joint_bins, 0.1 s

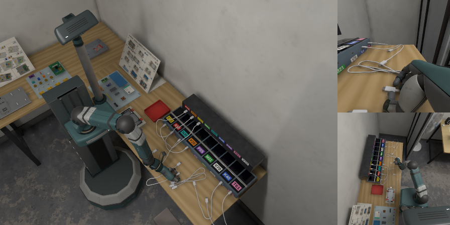R joints -26 65 105 -44 57, 592 300 -2, 19 65 -73, 96 -28 0, 8, tips 18 31 106, 18 63 107, 6 43 74. Torso joints 711. Base. Camera 1123 -144 1703, -46 34 -82, 63 78 -3

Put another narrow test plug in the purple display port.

128 128 128 128 128 4 128 130 128 129 126 128 128 128 128 128 128 128 128
